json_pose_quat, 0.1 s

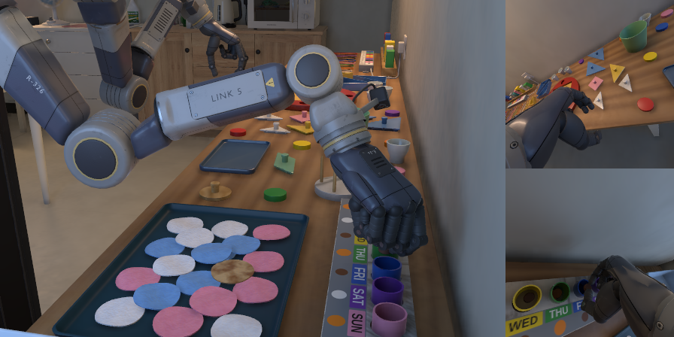R 660 -211 56, -1 1 -100, 80 -60 -1, 4, tips 18 32 106, 18 58 108, 6 44 68, -10 41 61, -21 40 55. L 261 552 142, 0 0 -100, -94 -34 0, 45, tips 16 -17 124, 24 -77 126, 6 -77 125, -10 -41 66, -21 -39 59. Base. Camera 621 -814 384, -19 92 -35, 98 21 -1
{"right": {"position": [0.660, -0.211, 0.056], "rotation": [0.004, -0.895, -0.446, 0.002], "gripper": 0.004, "thumb": [0.018, 0.032, 0.106], "index": [0.018, 0.058, 0.108], "middle": [0.006, 0.044, 0.068], "ring": [-0.010, 0.041, 0.061], "little": [-0.021, 0.040, 0.055]}, "left": {"position": [0.261, 0.552, 0.142], "rotation": [0.001, -0.820, 0.573, -0.001], "gripper": 0.045, "thumb": [0.016, -0.017, 0.124], "index": [0.024, -0.077, 0.126], "middle": [0.006, -0.077, 0.125], "ring": [-0.010, -0.041, 0.066], "little": [-0.021, -0.039, 0.059]}, "base": [0.000, 0.000, 0.000]}

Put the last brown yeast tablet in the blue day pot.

{"right": {"position": [0.664, -0.216, 0.052], "rotation": [-0.002, -0.906, -0.423, -0.001], "gripper": 0.001, "thumb": [0.018, 0.034, 0.105], "index": [0.018, 0.055, 0.107], "middle": [0.006, 0.044, 0.069]}, "left": {"ring": [-0.010, -0.041, 0.065]}}
